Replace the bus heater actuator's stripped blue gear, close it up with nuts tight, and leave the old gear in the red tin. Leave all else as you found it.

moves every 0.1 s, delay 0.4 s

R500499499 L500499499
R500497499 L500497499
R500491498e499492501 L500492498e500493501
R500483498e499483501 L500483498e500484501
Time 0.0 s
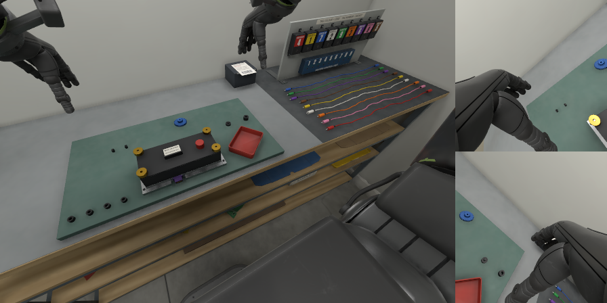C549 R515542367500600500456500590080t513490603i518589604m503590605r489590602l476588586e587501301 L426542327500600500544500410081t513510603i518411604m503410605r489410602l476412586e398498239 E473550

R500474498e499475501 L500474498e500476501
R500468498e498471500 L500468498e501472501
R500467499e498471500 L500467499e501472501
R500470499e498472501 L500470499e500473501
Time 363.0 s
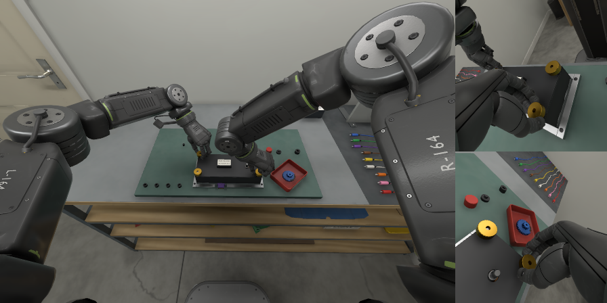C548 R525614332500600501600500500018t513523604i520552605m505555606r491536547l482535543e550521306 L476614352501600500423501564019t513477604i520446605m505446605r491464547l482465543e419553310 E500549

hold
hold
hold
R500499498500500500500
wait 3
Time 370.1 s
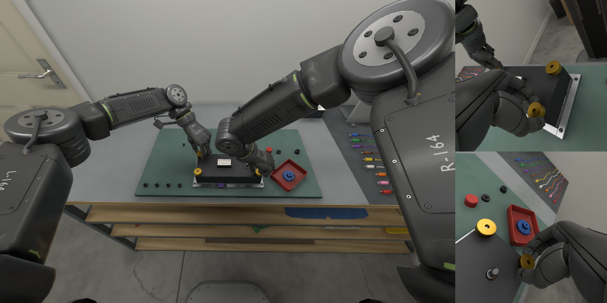C548 R525614332500600500600500501019t513523604i520554605m505554606r492535547l482535543e549519306 L476614353501600499423501563019t513478604i520446605m505447604r492465548l482466543e419554310 E500549

R499499498500498501500t501511498i499494498m500492497 L500499498501498501500t501488497i499504499m500503499
R499499498500494501500t500504499i500498499m500497499 L500499498501494501500t500496500i500501500m500501500e498497500
R499498498500480500500t500499500i500501500m500501500e500493497 L499499498501481501500t500501500i500499500m500499500
R499498498499465500500t500499500i500501500m500501500 L499499498500466501500t500501500i500499500m500499500
R499499498499451500500t500498500i500502500m500502500 L499499498500453500500t501501500i500498500m500498500
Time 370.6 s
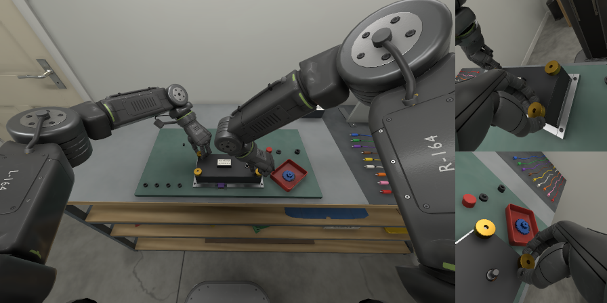C548 R525614332501600500600499500019t513523604i520554605m505554606r492535547l482535543e549520306 L476614353501600500423501564019t513478604i520446605m504447604r492464547l482465542e420554310 E500549

R499500498499443500500t500497500i500502500m500502500e529496498 L499499499500445500500t501502500i500497500m500498500e463484481
R500500498500439500500t500494500i500506500m500506499r500500501l500500501e548506500 L500499500501441500500t501504500i500495500m500495500r500501501l500500501
R500499498500439501500t500496500m500506499l500499503e555509498 L500499500501441500500t500503500m500495500l500501503
R501499499501444501500t499498500r500499505 L502499499501446499500i500497500m501495500r500501505
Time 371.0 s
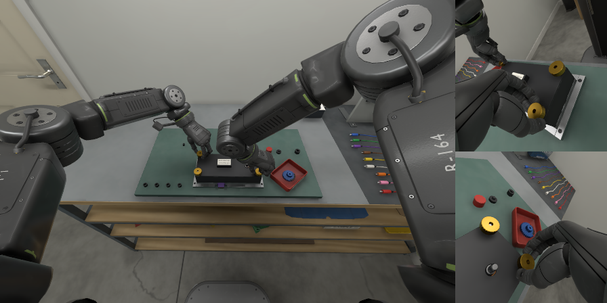C548 R525614333500600500598500519022t513522604i520556606m505556606r492535547l482535543e549517305 L476614353500600500413500550022t512480605i520445605m504445605r492464547l482465542e415552309 E500549

R500499498500450501500i499501500m500501500r500499504l500499504e551511493 L502498498501452498500i500498500m501498500r500501504l501502505e514443498
R500499498500456500500m500499500e554520492 L501498498501458498500l500500503e537431503
R501499498501464500500r500500502l500500502e552525492 L499498497500466499500r500501504l500500503e537444504
R502500499501471501500l500500501e544523491 L499498497499472499500
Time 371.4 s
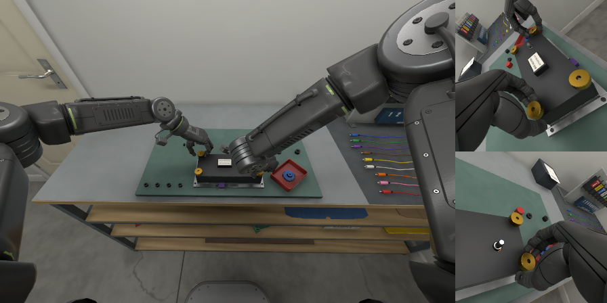C548 R525614333500600499565500576032t513517604i520561606m505561606r492535548l482535544e562517305 L476615353499600500401499487030t513483605i520440605m504440605r492465547l481465543e405545303 E500549

R501500499501476501500r500500502l500500501e536521491 L500498497499476499500r500500503
R499500500500478500500r500499503l501499502e532519490 L500499499500478499500l501501502e482524499
R499499499500478500500e529519489 L499499500501478499500
R500499499500471500500e535522485 L500499500501472500500e483536500
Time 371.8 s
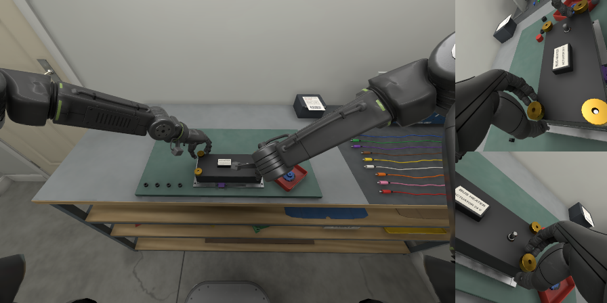C548 R525614332501600499516501599033t513517604i520562606m505562606r492534552l482534548e579522302 L476615353500600501420500440032t513483605i520439605m505438605r492466552l482466548e412525303 E500549

R501500499500459501500e541527479 L500499500501460500500
R502500499500448501500e541527476 L501499499500449500500
R502500499500442501500e530517480 L500498500501444500500
R502499499500443501500e510496490 L501499499501445500500
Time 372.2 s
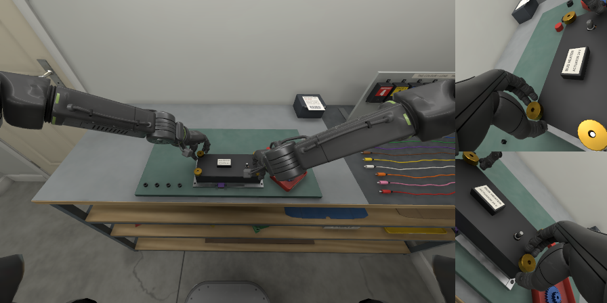C548 R525614332501600500488500599033t512517604i519562606m505562606r492533555l482533550e590528298 L476615353500600500439500421032t513483605i520438605m505438605r492466555l482467550e409528302 E500549

R500499501501449502500e501496498 L500499499501451500500e535501517
R499497503501455502500e501510501 L500500499500456500500e540492516
R498498502501454502500 L499500499500456500500e548481514
R499498500501448501500 L500500498499450501500e559476513
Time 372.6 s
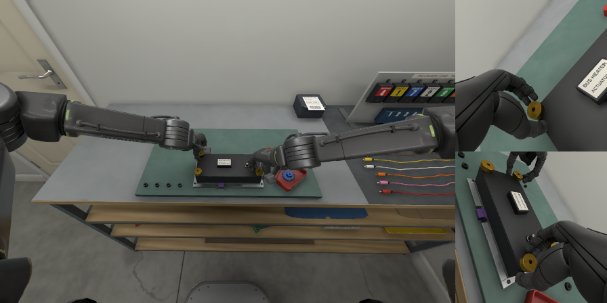C548 R525615332502600498439502579033t512517604i519562606m505562606r492533556l482533550e602536291 L476615353500600500486500401032t513483605i520438605m505438605r492466555l482467550e409537305 E500549

R499499498500441502500 L500499499499445501500e565473509
R499498498499438502500 L500498499500442501500e565479506
R498498498499440502500 L500497500501443501500e559487503
R497498498500446502500 L499498499500448501500e552494501
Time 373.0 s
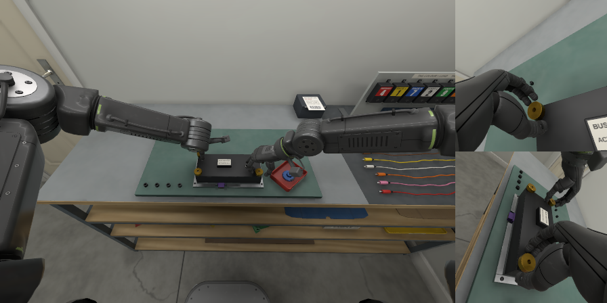C548 R525615333502600499406502534033t512517604i519562606m505562606r492533556l482533550e603538290 L476615353501600500540500408032t513483605i520438605m505438605r492466555l482467550e421535310 E500549

R497499498500457501500t500505500i500494500m500494500 L500498499500459500500t499494500i500505500m500505500e542496499
R498499498500472500500 L500498499500474500500
Rt500505500i500494500m500494500 Lm500505500e515499499
R500499499500496499500t500504500i500494500m500494500 L500499499500497500500t500495500i500505500m500505500
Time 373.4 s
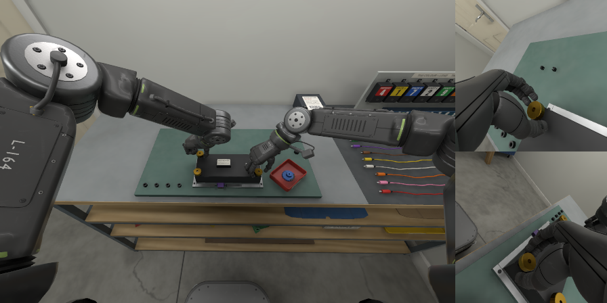C548 R525615333501600500409500460033t512517604i519562606m505562606r492533556l482533550e595549298 L475615353500600500591500458032t513483605i520438605m505438605r492466555l482467550e445527311 E500549

R500499499500508500500t500499500i500494500m500494500 L499499499500508500500t500495500m500505500
R499499499500525500500i500494500m500499500 L499499499500524500500t500499500i500501500m500501500
R500500499501541500500t500506499i500497499m500497498r500500499e526494482 L499500499500539500500t501494498i499502499m500502499l500500499e483489497
R500500499501554499500t501513497i499496498m500495497r500500498l500500498 L499500498500551500500t501487496i499504499m500504498r500500498l500500498e466494498
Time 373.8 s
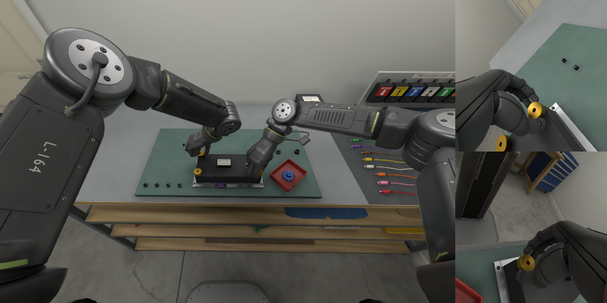C548 R525614332500600500425500433023t513520605i519556606m505556606r492533556l482533550e591551301 L476614353500600500599500486023t512478605i520443605m505443605r492466555l482467550e451527311 E500549

R500499500501560500500t502518495i499494497m500492496r500500497 L500500498500556500500t501483494i499506498m500506497e449503499
R499499500500561500500i499492497m499491496l501500498 L499500499500558500500t500485495r500500497l501500498
R499499499501559501500t503514496m499490496r500500497l501500498 L499500499500556499500t499485496i499508498m500507498l501500498e441513495
R499499498500554502500e504468491 L500499499500552499500r500500498e439521493
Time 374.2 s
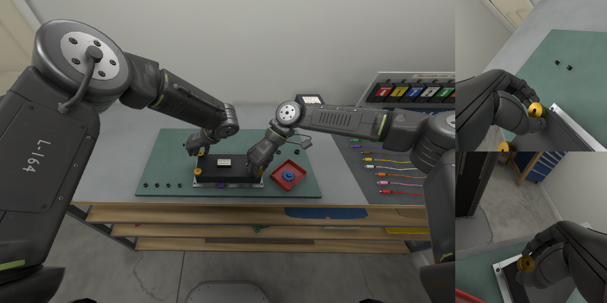C548 R525615332501600500409501458020t512521605i520553606m505555606r492533555l482533550e598549296 L476615353500600500591500459021t513478605i520445605m505444605r492466555l482467550e447523310 E500549

R499499497500549502500r500500498l500500498e507491492 L500499499500548499500r500500498l500500498e438532491
R498499497500549502500i498491497m500491497r500500498l500500498e511521492 L499500499501548499500e440533487
R499499498501555501500 L499500499501552500500m500508497r499500498l500500498e445529483
R500498500502561501500i498493498r499500498l500500498 L499499498501556500500
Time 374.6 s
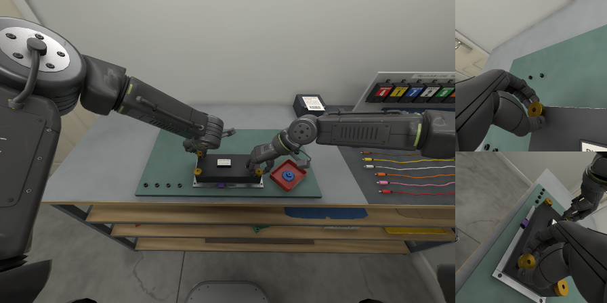C548 R525615333503600500402503518018t513523604i521554605m505555605r492533553l483533548e603542292 L476615353500600500554500416019t514476604i520445605m505445605r492466552l483467548e433524310 E500549

R500498500503565501500e484523516 L499500498501560500500i499506498r500500498l500499498e463516482
R500498500503562501500e473513524 L499500498500558499500e473509485
R500498499502556501500e464498529 L499500499500553499500e485507491
R499498499501550500500i498491497r500501499l500501499e458482530 L499499499501547498500i499508498m499509497r500499499l500499499e497497497
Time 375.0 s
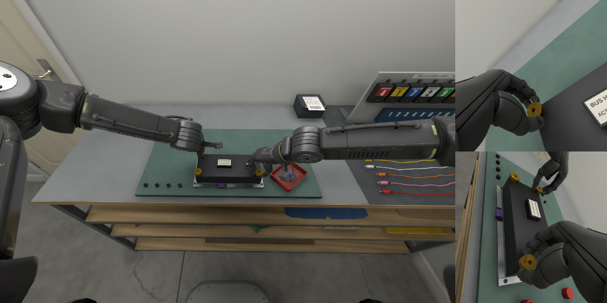C548 R525615332502600498428503569018t512523604i521553605m505555606r492533550l483533545e605543289 L476615353500600499499499400019t512476605i520445605m505445605r492466550l483467546e413534306 E500549

R499498498501548500500e447461530 L500499500501544499500
R500498498501549499500e435445527 L500499500501545499500
R500498498501551498500e426443522 L500499500500548498500
R501498499500556498500e423448514 L500499499500553498500t502485495i498506498r499499499l500499499
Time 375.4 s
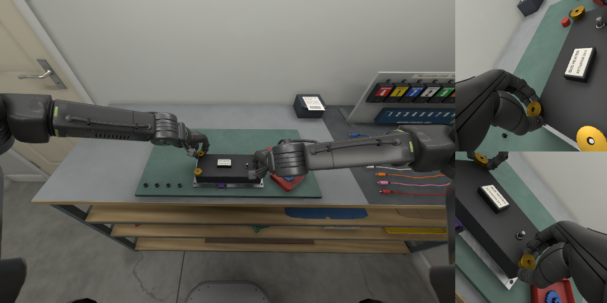C548 R525615332499600499497501600018t513523604i520553605m505555606r492533549l482533544e596546298 L476615353499600499432498427019t511475604i520445605m506443605r492466548l482466544e403536301 E500549

R501498499500560498500m500490496r500501499l500501500e427460508 L500499499500557498500
R501498499500563499500e434473504 L500499498500560499500
R500498498500563499500e444483501 L501499498499560499500t499486496i499508498r500499500
R500498498500555499500e457491500 L501499498499553499500e543512521
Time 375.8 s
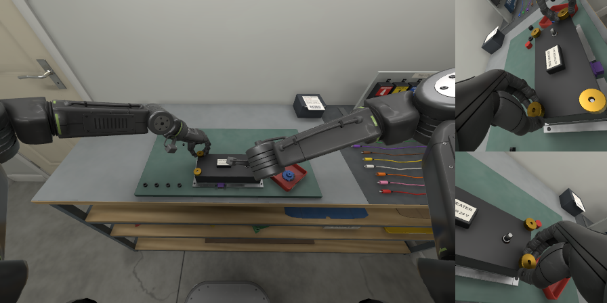C548 R525615332499600500545501589018t512523604i520554605m505555606r492534548l482534543e580533305 L475614353498600500407498464018t512476605i521445605m505445605r492466548l482466543e402543301 E500549

R499498498501544500500e470496499 L501499498500542499500e540502517
R499498498501527500500r500501500 L501499498500526499500
L501499498500513500500
R499498498500504500500
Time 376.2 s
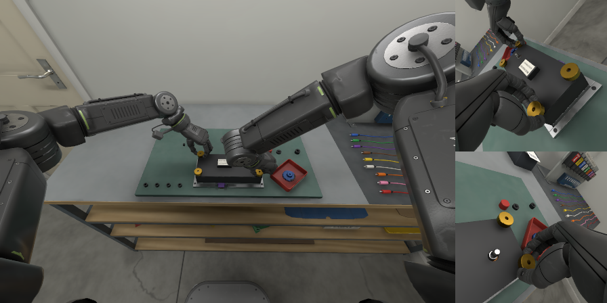C548 R525615332500600499592500539018t513523604i520554605m505554605r492535547l482535543e558522307 L476615353499600501405499530018t513475604i520444605m504444605r491465547l482465542e410553306 E500549

hold
hold
R500499498500500500500
hold
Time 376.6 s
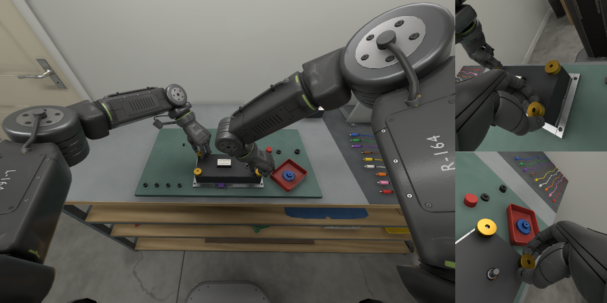C548 R525614332500600500600500500018t513523604i520554605m505555606r492535547l482535543e550521307 L476614353501600500423501564019t512476605i520445605m505445605r492464547l482465542e419553310 E500549

hold
hold
R499499499500497500500t500511497i499492498m500492497e497498499 L500499498501499500500t500487496i499506498m500506497
R499498498500493500500t500505499i499497499m500497499e495495498 L500499498501495500500t500495499i499502500m500503499
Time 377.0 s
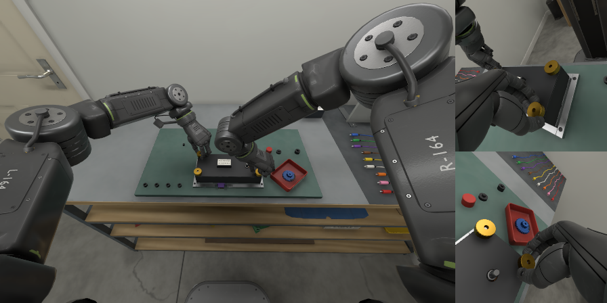C548 R525615332500600500600500499018t514523604i520554605m505555606r492535547l482535543e550521307 L476614353501600500423500564019t512476605i520445605m505445605r492464547l482465542e420553310 E500549

R499498498500479500500t500499500i500501500m500501500 L500499498500481500500t500501500i500499500m500499500
R499498499500464500500m500501500 L500499498500466500500t500501500
R500499499499450500500t500498500i500501500m500501500 L500499499500453500500t500501500i500498500m500498500e465490484
R500499499499442500500t500497500i500501500m500502500e525491495 L500499499500446500500t501502500i500497500m500498500
R500500498499439500500t500495500i500505500m500504500e545505499 L500499499500442499500t501505500i500495500m500495500
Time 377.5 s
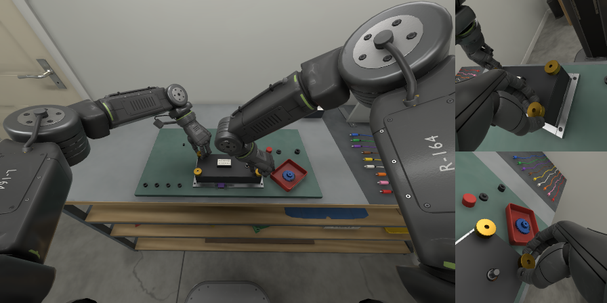C548 R525615332500600500600500501019t514523604i520554606m505555606r492535547l482535543e550520306 L476614353500600501422500563019t512477605i520445605m505445605r492464547l482465542e419553310 E500549

R500499498500439501500t499496500i500506499m500505499r500499504l500499503 L501499499500442499500i500495500m500495500r500502502l500501501
R501499498501445501500r500499503e552508495 L502499499501447499500r500502505l500502504
R501499498501451501500i500502500r500499506l501498503e554514494 L503498498501453498500i500499500m501499500r500501504l501503504
R501500498501456501500l501498503e556524493 L501498498501458498500r500500503l501501505
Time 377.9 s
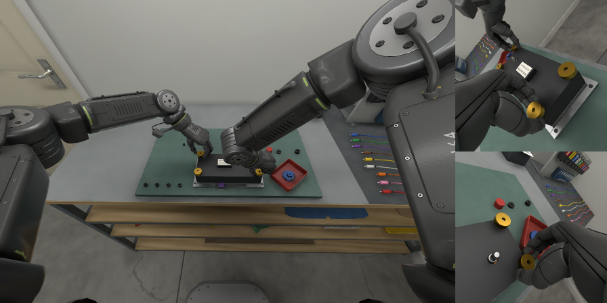C548 R525614333500600500588500548023t514521604i520556606m505557606r492535547l482535543e553516305 L476615353499600500402499521024t512479605i520443605m505442605r492464547l482465542e409550306 E500549

R501500499500463500500r500500504e553526492 L500497498500465498500r500500502e538442504
R502500499500470500500m500499500e546523490 L499497497499472499500
R501499499500475500500l500500501e537522490 L500499497499476499500r500500502l500500502
R499499499501477501500r500500501e533520489 L500500498500477499500e482524499
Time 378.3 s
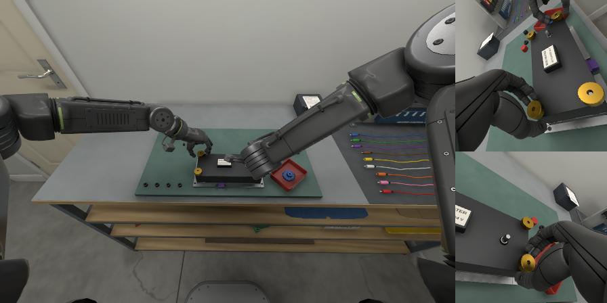C548 R525614333500600500539500592032t513517604i520562605m505562605r492534551l482533546e570518303 L476615353499600501409499459033t513483605i520438605m505438605r492466551l482467546e405537302 E500549

R499499500501477501500e531519489 L499500500501477499500r500500502e480531498
R500500499500469501500l500501501e536524484 L499499500501470500500e483537500
R501500499500457500500e542528478 L500499500500458500500
R502501499500447500500e540528476 L500498500500449500500r500500501
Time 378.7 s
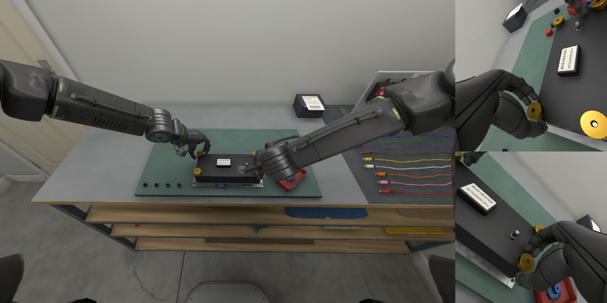C548 R525614332501600499498501600032t513517604i520562605m505562605r492534555l482532549e587527299 L476615353500600500431500427033t513484605i520438605m506438605r492466553l482467549e409526302 E500549

R503500499500443500500e529520480 L501498500501445500500
R502500499500444501500e512503490 L501499500501446500500
R500498501501449502500e503500497 L500499499501450500500e536501518
R498497503501453502500e503515500 L499500499500454500500e541490516
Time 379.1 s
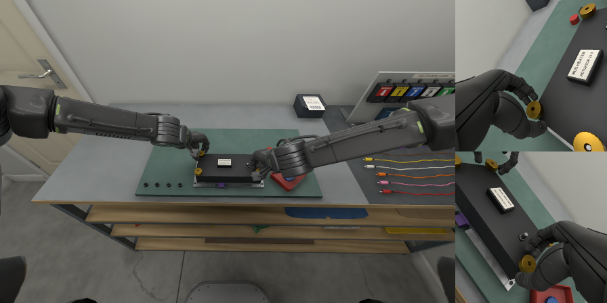C548 R525614332501600499466501594032t513517604i520562605m505561605r492534555l482533550e597533295 L476615353500600500457500410033t513484605i520438605m506438605r492466555l482467550e406534302 E500549

R498497502501452502500 L499500498500453501500e550479514
R499498500500446502500 L500500498499448501500e561473512
R500499498499440502500 L500499499500444501500e568473509
R499499498499437502500 L500498499500441501500e565481506
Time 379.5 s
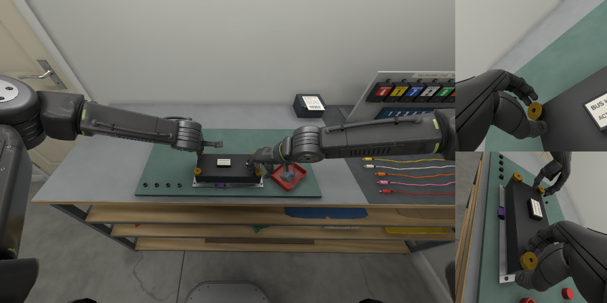C548 R525615332502600499416502555032t513517604i520562605m505561605r492534556l482533550e603537290 L476614353501600500517500402033t513484605i520438605m506438605r492466555l482467550e414538307 E500549

R497498498499440502500 L500497500500444501500e559489503
R497498498500447502500i500499500 L500498499500449500500t500498500m500501500e551493500
R497498498500460501500t500504500i500494500m500495500 L500498499500462500500t500494500i500505500m500505500e539497499
R499499498500475500500 L500498499500476500500m500505500
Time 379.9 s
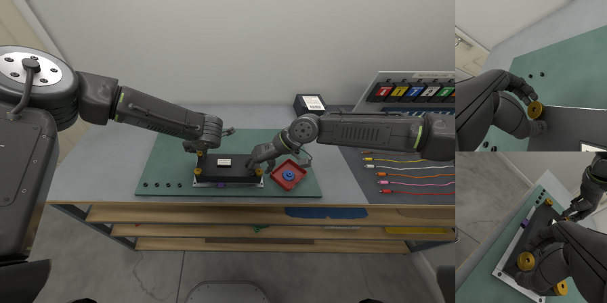C548 R525615333502600500400502499032t513517604i520562605m505561605r492534556l482533550e602546292 L475615353501600500568499427033t513484605i520438605m506438605r492466555l482467550e432530311 E500549

Rt499504500i500494500m500495500 L500498499500490500500t500494500i500505500m500505500e513500499
R499500498500498499500t499504500i500494500m500495500 L500499499500498500500t500495500i500505500m500505500
R499500499501512499500i500494500m500495500 L499499499500512500500t500500499i500505500m500505500
R499499499501529500500t501500500i499498500m500499500e519494488 L499499499500527500500t500498500i499501500m500501500
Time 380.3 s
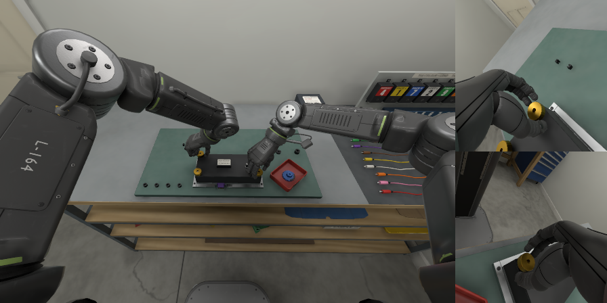C548 R525614332499600500420499440030t513517604i520560606m505560605r492534556l482533550e593551299 L476615353500600500598500478030t513482605i520439605m506440605r492466555l482467550e449527311 E500549

R500500499501545500500t501506499i499497499m500498499r500500499 L499500499500542500500t501492498i499502499m500503498r500500499e478488497
R500499499500556500500t502512497i498495498m500496498r500500497l500500498 L500500498500553500500t501484496i499504498m500504497r500500497l500500498e461497499
R500499499500561500500t502515496i499493497m500494497l501500498 L500500498500558500500t500481494i499506498m499507497l501500498e446505499
R499499500501562500500t502513496i499492497m500493497 L499500498500559499500t499483495i499507498e442507496
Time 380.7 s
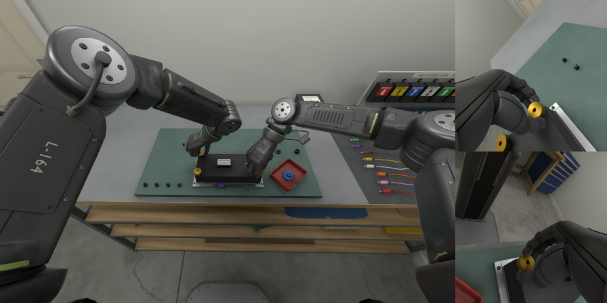C548 R525614332500600500424500435021t512521604i521554606m505555606r492534556l482533550e592552300 L476614353500600500599500484021t513478605i521445606m506444606r492466555l482467550e452526311 E500549

R499499499501559501500t501511497i499491497r500500498l501500498 L499499498500557499500r500500498l501500498e438515494
R499498498501554502500r500500498e507478490 L499499498501553499500t499485495r500500498e437524492
R498498497500550502500r500500498l500500498e510506491 L499499499501549500500r500500498l500500498e437531489
R499499498500553502500t501511497r500500498l500500498 L499500499501551500500e441532485
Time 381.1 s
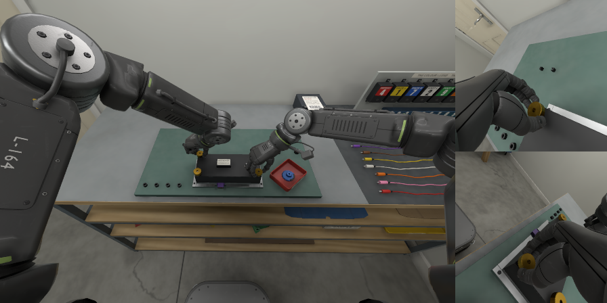C548 R525615333502600500401502487019t513524604i520555606m505556605r492534553l482533548e601547294 L475615353500600500576500435019t514476605i520444605m505445605r492466553l482467548e441523310 E500549

R499498499501558501500 L499499499501555500500t498486496i499508498r500500498l500500498e449524482
R500498500502563501500t504511497i498493498r500500498l500500498 L498499499501559499500e455518480
R499497500503565501500 L498500498500560499500e464516482
R499498500503560501500e470509526 L498500499500556499500r500499498l500499499e479512489
